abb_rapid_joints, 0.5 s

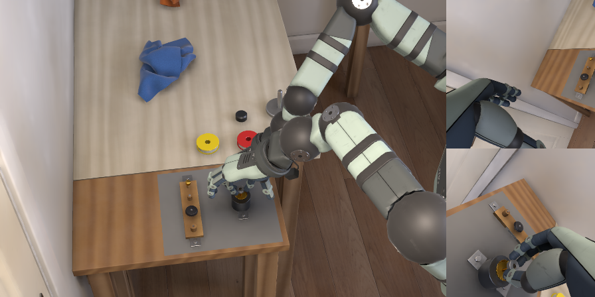R joints 117 19 45 108 32 19 -29, 526 -64 61, 1 0 -100, 93 37 1, 12, tips 13 27 104, 20 52 105, 5 53 105, -9 35 50. L joints 157 26 53 114 59 -16 -7, 478 129 319, 0 0 -100, -100 0 0, 81, tips 13 10 103, 18 -89 104, 3 -89 105, -11 -90 102. Torso joints 715. Base. Camera 309 871 1327, 17 -63 -76, -97 -24 -2
T_ROB_R: MoveAbsJ [116.8,19.4,45.0,107.7,31.8,19.1,-29.1], vmax, fine, tool0;
T_ROB_R: g_MoveTo 12.4;
T_ROB_R: Set_thumb [12.6,27.3,104.4];
T_ROB_R: Set_index [19.7,51.6,105.1];
T_ROB_R: Set_middle [5.2,52.9,105.1];
T_ROB_R: Set_ring [-8.7,35.1,50.5];
T_ROB_L: MoveAbsJ [156.8,25.8,53.3,113.7,59.0,-15.6,-6.6], vmax, fine, tool0;
T_ROB_L: g_MoveTo 80.6;
T_ROB_L: Set_thumb [12.6,10.3,103.3];
T_ROB_L: Set_index [17.8,-89.0,104.3];
T_ROB_L: Set_middle [3.4,-89.5,105.3];
T_ROB_L: Set_ring [-10.6,-90.1,102.1];
Set_torso [714.6];
Set_base [0.0,0.0,0.0];

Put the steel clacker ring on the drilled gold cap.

T_ROB_R: MoveAbsJ [115.6,19.1,44.5,107.4,31.0,20.1,-29.4], vmax, fine, tool0;
T_ROB_R: g_MoveTo 0.0;
T_ROB_R: Set_thumb [12.6,31.7,102.7];
T_ROB_R: Set_index [19.1,49.6,104.3];
T_ROB_R: Set_middle [5.1,50.6,104.3];
T_ROB_R: Set_ring [-8.6,35.1,50.4];
